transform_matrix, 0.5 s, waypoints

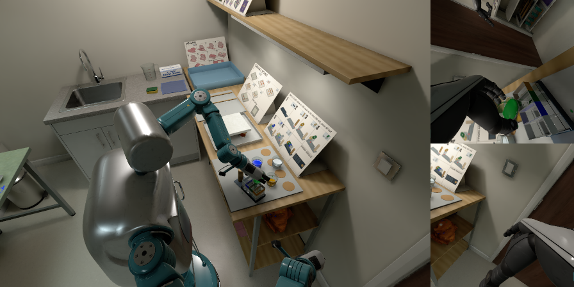R 495 -293 1027, 0 28 -96, 100 2 0, 71, tips 15 -12 123, 16 105 124, 6 43 74. L 502 94 1022, 42 31 -85, -61 80 0, 48, tips 16 -14 125, 21 -77 125, 4 -77 125. Base. Camera 183 -503 1832, 16 73 -66, 96 -26 -6
right matrix: -0.024 1.000 -0.005 0.495 0.961 0.024 0.276 -0.293 0.276 0.002 -0.961 1.027; gripper: 0.071; thumb: 0.015 -0.012 0.123; index: 0.016 0.105 0.124; middle: 0.006 0.043 0.074
left matrix: -0.677 -0.607 0.416 0.502 -0.518 0.795 0.315 0.094 -0.522 -0.003 -0.853 1.022; gripper: 0.048; thumb: 0.016 -0.014 0.125; index: 0.021 -0.077 0.125; middle: 0.004 -0.077 0.125
base: 0.000 0.000 0.000

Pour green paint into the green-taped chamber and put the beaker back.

left matrix: -0.673 -0.607 0.423 0.502 -0.515 0.795 0.322 0.094 -0.532 -0.002 -0.847 1.022; gripper: 0.033; thumb: 0.016 -0.032 0.122; index: 0.021 -0.067 0.124; middle: 0.005 -0.071 0.124
